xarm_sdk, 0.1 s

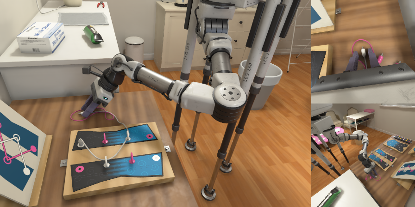R 702 -209 17, 56 -33 -76, -50 -87 0, 30. Base. Camera 1027 369 505, -64 -50 -58, -65 76 6
arm.set_servo_cartesian([702.5, -208.8, 17.0, 179.9, -40.5, -29.9])
arm.set_gripper_position(228)
base.move(0.0, 0.0, 0.0)

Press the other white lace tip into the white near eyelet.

arm.set_servo_cartesian([702.8, -208.8, 16.7, 179.9, -40.5, -29.9])
arm.set_gripper_position(0)
base.move(0.1, -0.1, 0.0)
